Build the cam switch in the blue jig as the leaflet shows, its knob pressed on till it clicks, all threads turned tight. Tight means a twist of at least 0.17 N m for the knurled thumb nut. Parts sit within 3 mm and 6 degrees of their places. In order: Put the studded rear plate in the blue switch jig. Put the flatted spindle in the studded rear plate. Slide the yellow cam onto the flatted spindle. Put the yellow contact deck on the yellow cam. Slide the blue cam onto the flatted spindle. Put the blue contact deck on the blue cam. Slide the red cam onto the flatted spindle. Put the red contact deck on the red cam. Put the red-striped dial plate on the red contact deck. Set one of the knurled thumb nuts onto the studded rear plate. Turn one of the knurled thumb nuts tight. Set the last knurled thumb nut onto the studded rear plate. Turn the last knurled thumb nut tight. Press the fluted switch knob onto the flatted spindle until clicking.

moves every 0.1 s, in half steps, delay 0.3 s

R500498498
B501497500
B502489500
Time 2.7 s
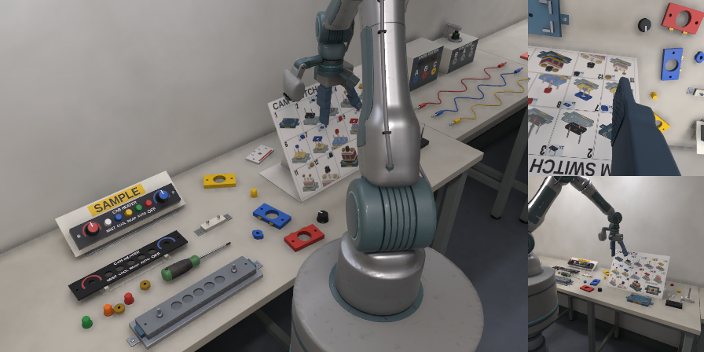C536 R539674556500600500413500450090e546554478

R500496498 B504479500
B506468501
B508458501
B510450501
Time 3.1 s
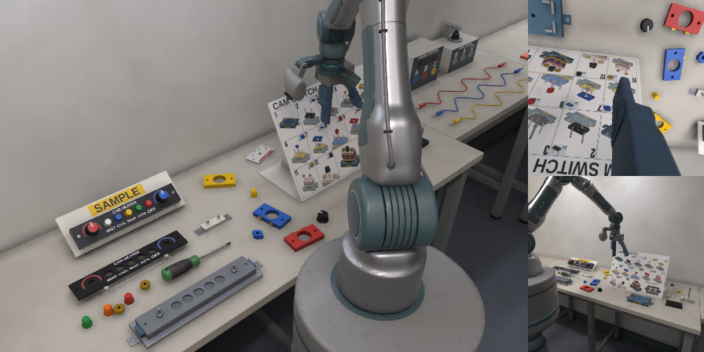C536 R541674557500600500413500450090e547554479

B511443501
B512438501
B513435501
B513434500
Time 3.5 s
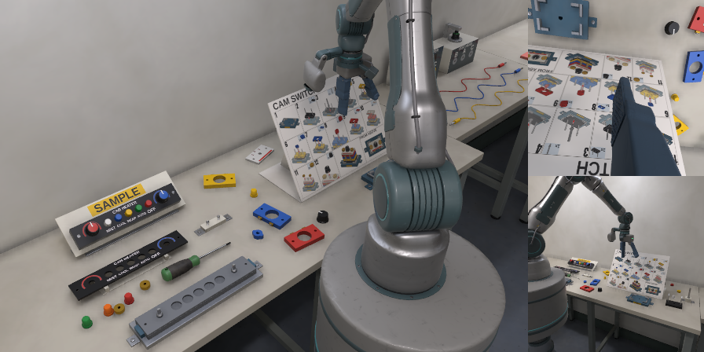C536 R555674570500600500413500450090e560554490

B513434501
B513436501
B512441501
B510447500
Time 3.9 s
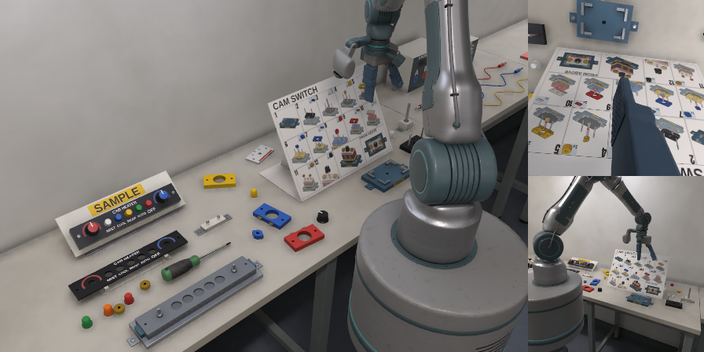C536 R577674589500600500414499450090e581554509

B509454501
B508462501
B506472500
B503483500
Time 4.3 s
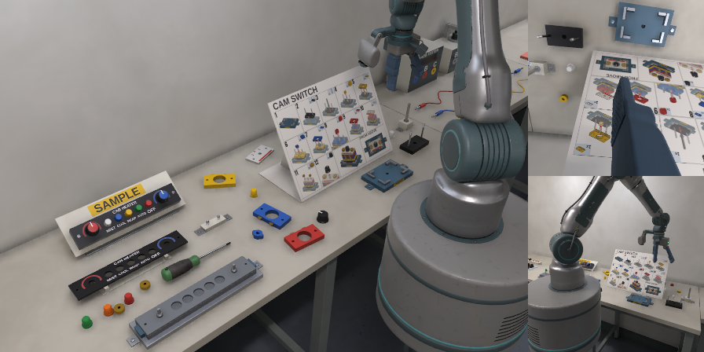C536 R595674606499600500414499450090e600554526

hold
hold
hold
hold
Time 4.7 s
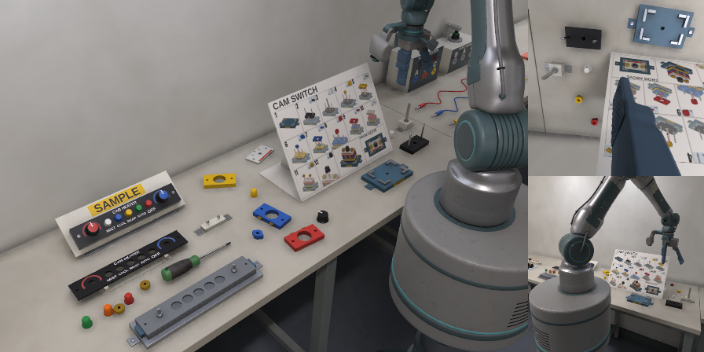C536 R603674613499600500414499449090e610554534

hold
hold
hold
hold
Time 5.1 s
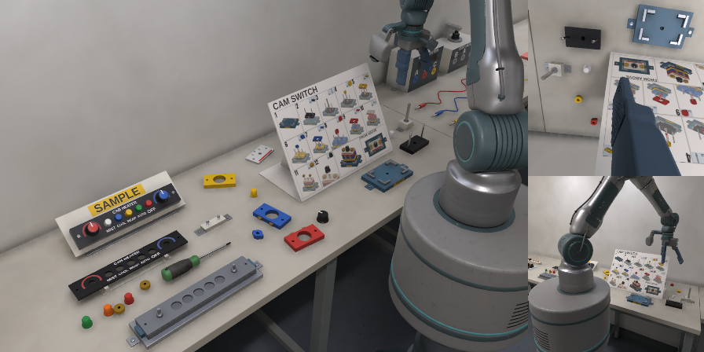C536 R603674613499600500414499449090e610554535

R500502498
R500516498e500522504
R500534496e500540504
R498546496e498550504
R498550498e498550508
R500546498e498548506
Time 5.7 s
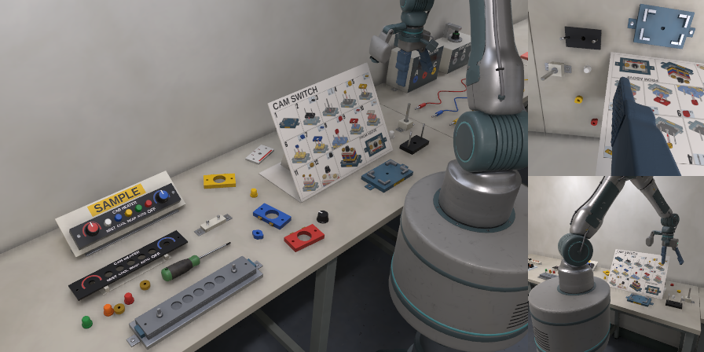C536 R603675613499600500414500449090e610555535

R500540496e500546504
R500536496e500544502
R500528496e500540498
Re500524498
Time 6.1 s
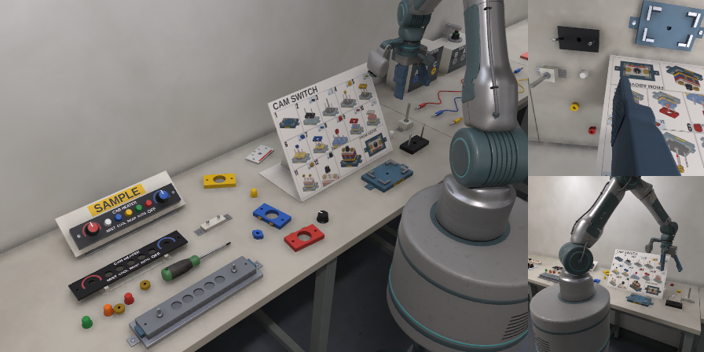C536 R603686613500600500414499449090e610565536

hold
hold
R498500498
hold
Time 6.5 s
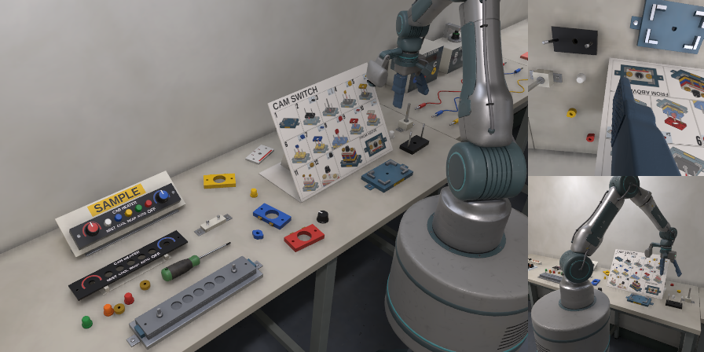C536 R603693612500600500414499449090e610573535

R498494498500500500472
R500474496
R502456498
R508448502
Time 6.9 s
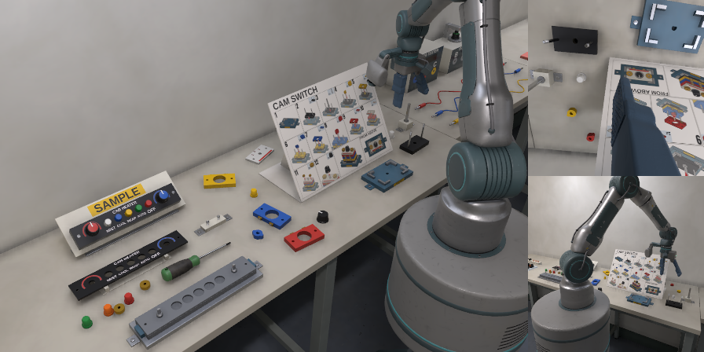C536 R603692613500600500414499449090e610573535

R514454510500502500500
R524478520500518500500
R532508526500538500500
R534530529500560502500
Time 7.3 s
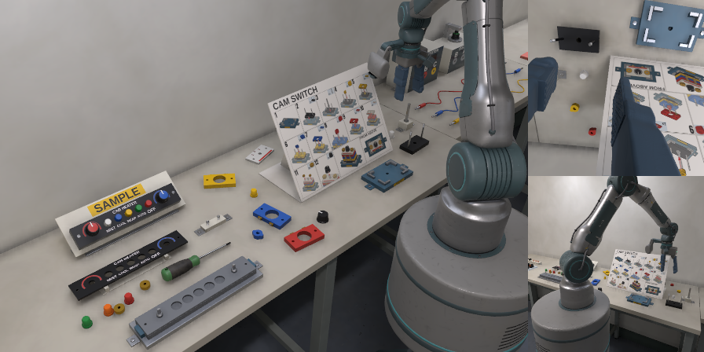C536 R603685613499600500414499449062e610571532

R534538529500578502500
R530542528500586502500
R526546524502588502500
R522552518502588502500
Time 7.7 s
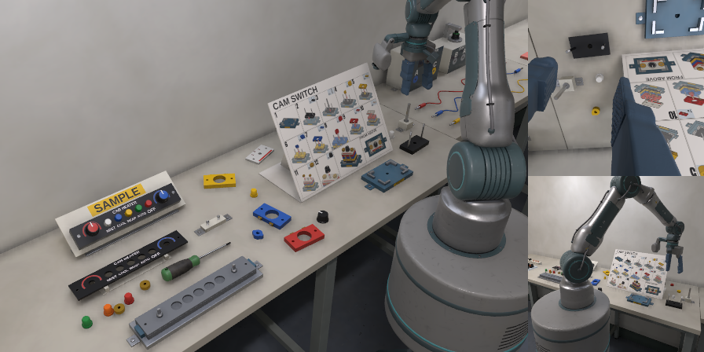C536 R611687620498600500402498481062e614575538

R520556516504586502500
R516566514504574502500
R512574510502558502500
R508566506502534500500
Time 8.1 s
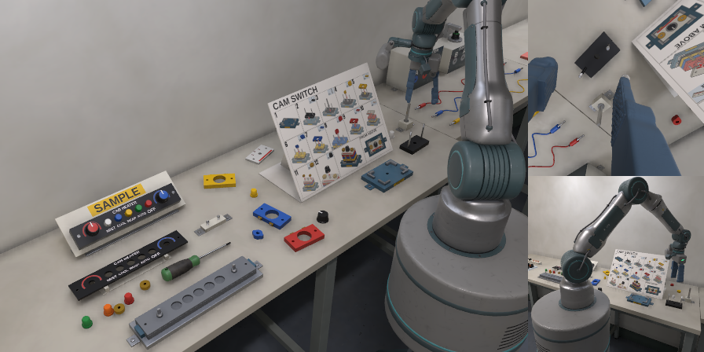C536 R616696624497600501408497538062e616579544

R504548502
R500524498
hold
hold
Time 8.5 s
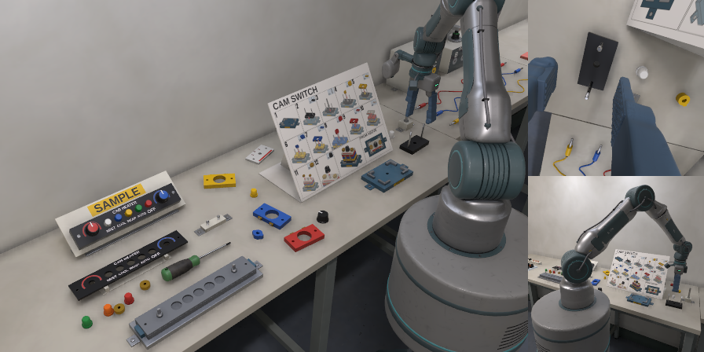C536 R619711627496600503432495574062e618586551

hold
hold
hold
R500496496
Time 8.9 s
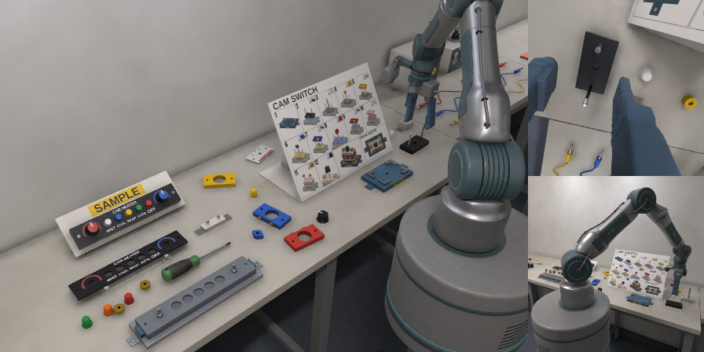C536 R619715627497600504433495574062e618588552

R500494496
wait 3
R500510498
R500524498
R502542498
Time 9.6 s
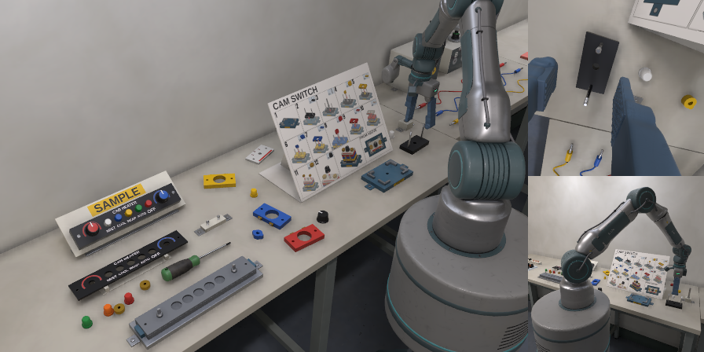C536 R619714627497600504433495574062e618587552

R504554498
R504558500
R504552500502502502500
R502540498
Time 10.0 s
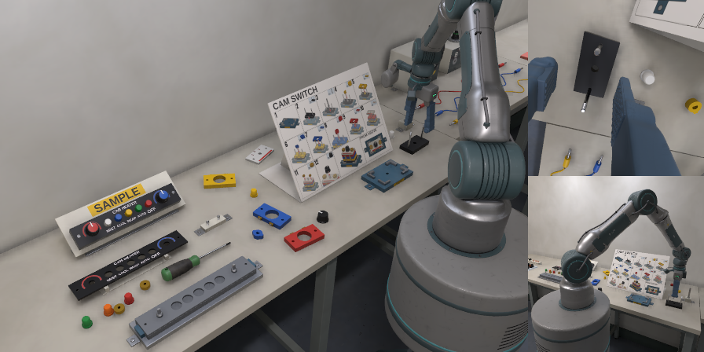C536 R619720627497600504433495574062e618590555

R500530496
R498524496
R500520498
R500514498
